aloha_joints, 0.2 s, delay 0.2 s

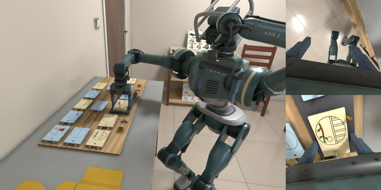R joints 90 65 -89 111 -89 91 1, 422 -298 46, 0 0 -100, -72 70 0, 84. L joints -26 135 60 103 135 -100 51, 357 215 309, 0 0 -100, 0 -100 0, 110. Torso joints 252. Base. Camera 889 527 560, -54 -72 -43, -81 59 2
[-0.456, 2.365, 1.053, 1.806, 2.360, -1.742, 0.892, 1.00, 1.576, 1.134, -1.555, 1.941, -1.561, 1.585, 0.009, 0.76, 0.252, 0.000, 0.000, 0.000]

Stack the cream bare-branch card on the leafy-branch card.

[-0.456, 2.365, 1.053, 1.806, 2.359, -1.741, 0.891, 1.00, 1.694, 1.117, -1.528, 1.908, -1.467, 1.692, 0.010, 0.76, 0.252, 0.000, 0.000, 0.000]
